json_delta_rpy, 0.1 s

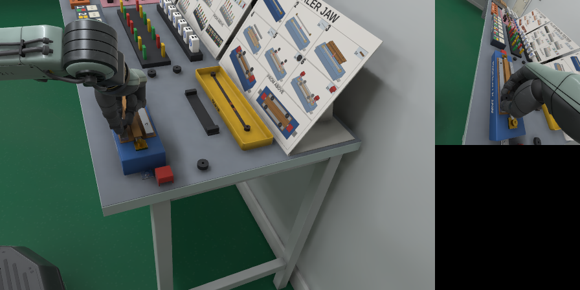R 527 -106 876, -1 0 -100, 59 81 0, 13, tips 19 41 148, 31 73 150, 7 72 148, -13 49 72. Base. Camera 375 -690 1361, 42 61 -68, 86 -51 7

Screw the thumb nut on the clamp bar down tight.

{"arm": {"position": {"x": -0.4, "y": 0.1, "z": 0.0}, "rotation": {"roll": -0.3, "pitch": 0.2, "yaw": -8.5}, "grip": 0.00, "thumb": {"thumb_x": 0.1, "thumb_y": -3.1, "thumb_z": 2.1}, "index": {"index_x": 1.0, "index_y": 0.9, "index_z": 1.1}, "middle": {"middle_x": -0.1, "middle_y": 1.7, "middle_z": 1.0}, "ring": {"ring_x": 0.0, "ring_y": 0.3, "ring_z": -1.8}}}
